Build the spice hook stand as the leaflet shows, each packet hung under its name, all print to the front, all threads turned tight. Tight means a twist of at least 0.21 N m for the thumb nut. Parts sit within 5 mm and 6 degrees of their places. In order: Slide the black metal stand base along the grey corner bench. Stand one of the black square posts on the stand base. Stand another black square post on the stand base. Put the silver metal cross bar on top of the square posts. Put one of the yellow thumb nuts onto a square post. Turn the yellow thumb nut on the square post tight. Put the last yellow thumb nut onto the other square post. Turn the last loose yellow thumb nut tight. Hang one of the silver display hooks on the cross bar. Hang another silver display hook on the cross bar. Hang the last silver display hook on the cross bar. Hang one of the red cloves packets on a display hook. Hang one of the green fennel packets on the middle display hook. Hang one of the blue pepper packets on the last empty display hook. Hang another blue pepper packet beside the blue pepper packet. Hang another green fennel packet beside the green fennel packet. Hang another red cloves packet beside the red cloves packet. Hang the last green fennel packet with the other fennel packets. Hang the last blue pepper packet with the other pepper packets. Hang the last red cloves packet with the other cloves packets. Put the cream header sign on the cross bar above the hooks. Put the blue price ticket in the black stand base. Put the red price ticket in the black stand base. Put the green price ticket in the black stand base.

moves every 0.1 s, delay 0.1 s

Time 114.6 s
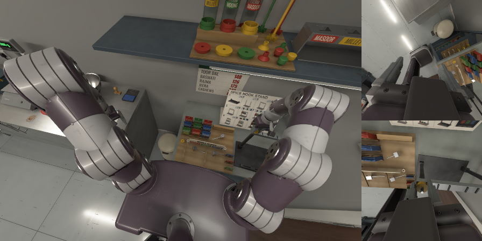C558 R614676342501600501600499498029e589566303 L418650332500600500581500559094e445540295

R499499499500518501500
R499499499500518501500
R499499499500518501500
R499499498500518501500
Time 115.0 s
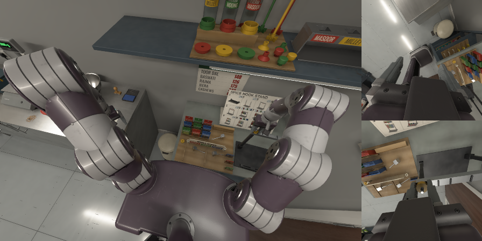C558 R614676342501600501595500470029e589566303 L418650332500600500581500559094e445540295

R499499498500518501500
R499499499500518501500
R499499499500518501500
R499499499501518501500
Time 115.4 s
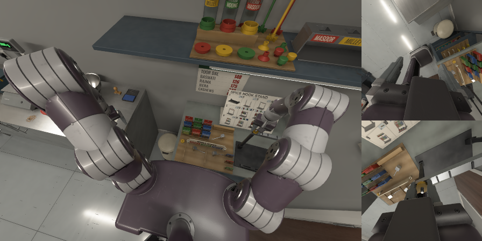C558 R614676342501600501584500445029e589567303 L418650332500600500581500559094e445540295

R499499499501518501500
R499499499500518501500
R499499499500518501500
R499499499501518501500
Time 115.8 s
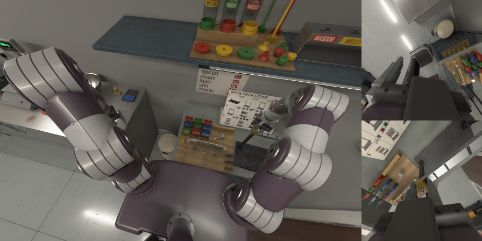C558 R614676342500600501565500424029e589567303 L418650332500600500581500559094e445540295

R499499499501519500500
R499499499500518500500
R499499499500513501500
R499499499500508501500
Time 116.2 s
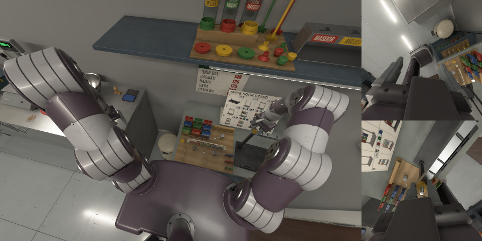C558 R614676342500600501543501410029e589567303 L418650332500600500581500559094e445540295

R499499499500506500500
R499499499500506500500
R499499499500506500500
R499499499501506500500
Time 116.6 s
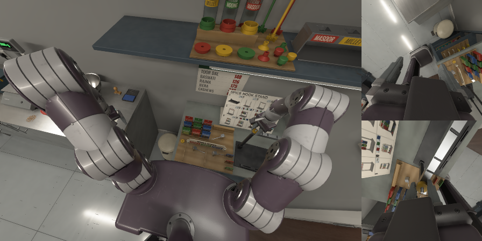C558 R614676342500600501534501406029e589567303 L418650332500600500581500559094e445540295

R499499499500506500500
R500499500500506500500
R500499500500506500500
R499499499501506500500
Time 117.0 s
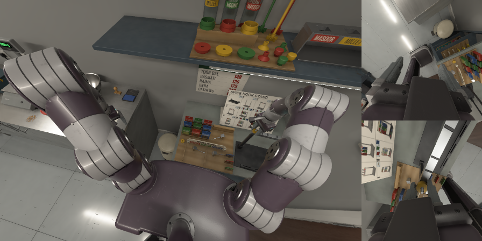C558 R614676342500600501525501403029e589567303 L418650332500600500581500559094e445540295

R499499499501507500500
R499499499500507500500
R499499499500511500500
R499499499500516500500
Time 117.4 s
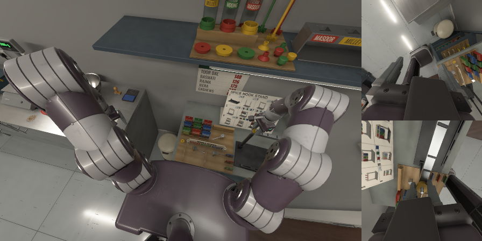C558 R614676342500600501515501401029e589567303 L418650332500600500581500559094e445540295

R499499499500518500500
R499499499500519500500
R499499499500519500500
R499499499500499500500
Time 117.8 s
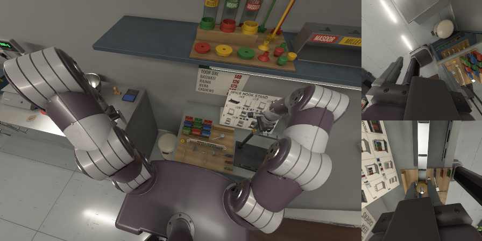C558 R614676342500600501487501401029e589567303 L418650332500600500581500559094e445540295

hold
hold
hold
hold
R500499499500509500500
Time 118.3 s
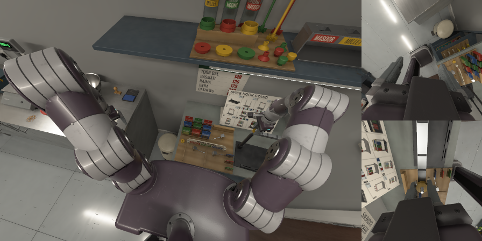C558 R614676342500600501491501400029e589567303 L418650332500600500581500559094e445540295

R500499499500519500500
R499499499500520500500
R499499499500517500500
R499499499501510500500
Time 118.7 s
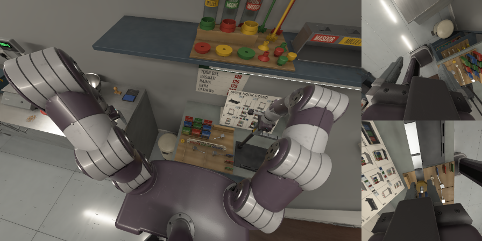C558 R614676342500600500468500405029e589567303 L418650332500600500581500559094e445540295

hold
hold
R500499499500500500510
R500499499500500500508
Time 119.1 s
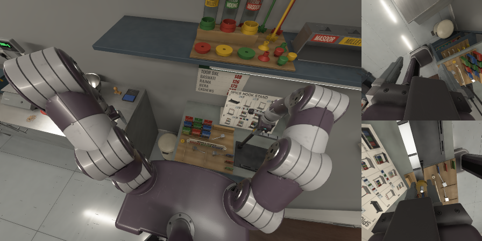C558 R614676342501600501463501407028e589567303 L418650332500600500581500559094e445540295

hold
hold
R500499499500498500500
R501499499500487500500
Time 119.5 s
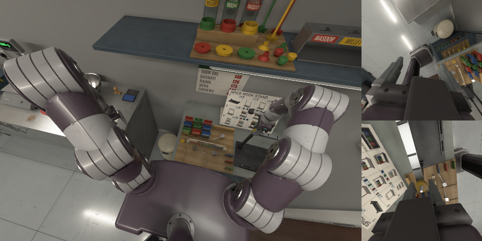C558 R614676342501600501463501407036e589567303 L418650332500600500581500559094e445540295

R501499498500478500500
R501499498500484500500
R500499499
hold
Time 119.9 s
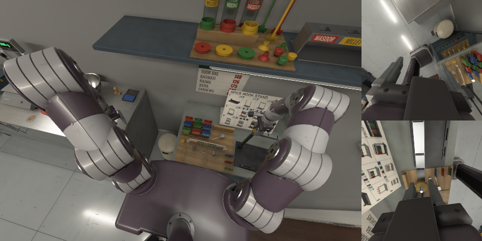C558 R614676342500600501485501401036e589567303 L418650332500600500581500559094e445540295

R500500499500500500464
hold
hold
hold
R500499499500501500500
